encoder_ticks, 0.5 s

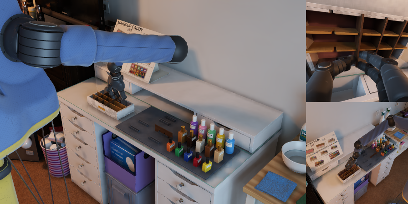R joints 74 22 -104 94 -51 -27 73, 777 59 68, 29 22 -93, 12 96 26, 2, tips 0 -14 177, 15 11 178, -15 10 177. Torso joints 828. Base. Camera -639 -1132 1136, 71 48 -51, 55 -83 -1
2891,2304,868,3121,1463,1740,2877,2,0,-14,177,15,11,178,-15,10,177,828,0,0,2048

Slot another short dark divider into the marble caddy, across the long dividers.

2889,2303,868,3117,1465,1743,2875,14,0,-18,177,15,16,178,-15,19,179,828,0,0,2048
